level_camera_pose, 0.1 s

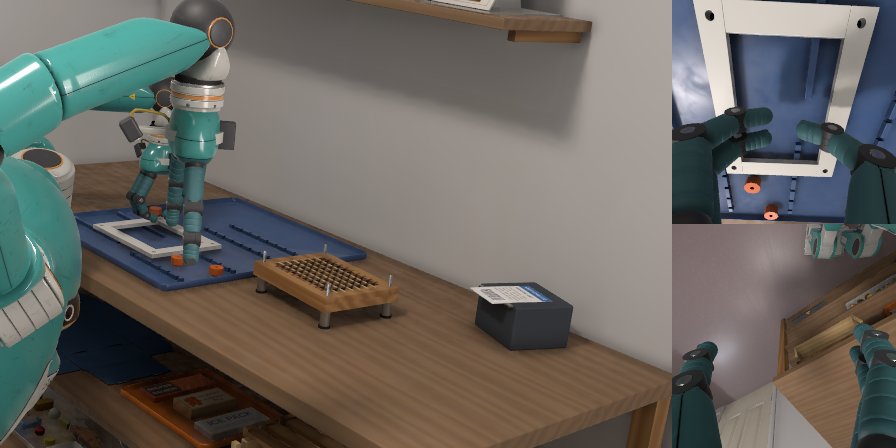R -133 368 1245, 0 100 0, -20 0 98, 126, tips 0 -75 146, 12 74 147, -12 74 147. L -275 585 2058, 0 100 0, 74 1 67, 20, tips 0 19 134, 12 -18 136, -12 -18 135. Base. Camera 637, 3 26 96, 99 -11 0
R467592561500600500480500598126t500500500i500500500m500500500 L431646764500600500574501567020t500500500i500500500m500500500 B500500500

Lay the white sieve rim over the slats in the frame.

L431646764500600500574501567126t500574498i500428501m500426500
